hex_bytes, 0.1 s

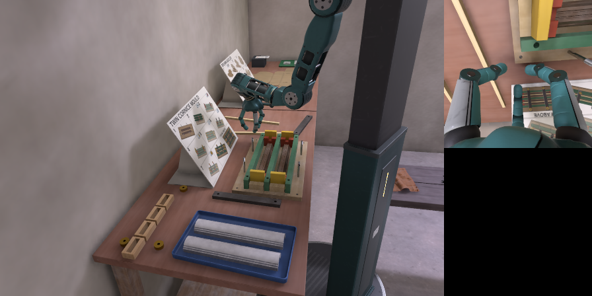R 99 624 1339, -1 100 -1, -77 -2 -64, 41, tips 0 -31 152, 20 12 153, -28 16 152. Base. Camera 701, -4 47 88, 100 8 0

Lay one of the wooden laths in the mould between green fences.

7417A18628098058EAB89800800800800800800800800800800800800
